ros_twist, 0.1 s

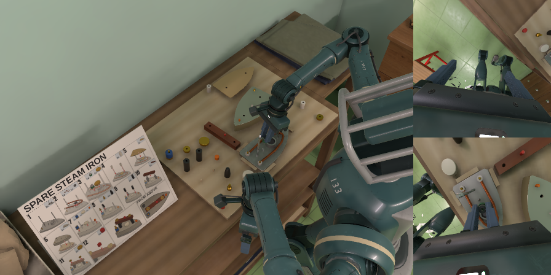R 347 -258 90, 14 15 -98, 75 -66 0, 17. L 300 187 266, 0 0 -100, 0 -100 0, 110. Base. Camera 245 739 1361, 18 -58 -79, -95 -31 0

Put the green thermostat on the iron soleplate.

right_twist: {linear: {x: 0.000, y: 0.000, z: 0.000}, angular: {x: 0.00, y: 0.00, z: 0.00}}
right_gripper: {position: 0.013}
left_twist: {linear: {x: 0.000, y: 0.000, z: 0.000}, angular: {x: 0.00, y: 0.00, z: 0.00}}
left_gripper: {position: 0.110}
cmd_vel: {linear: {x: 0.000, y: 0.000}, angular: {z: 0.00}}
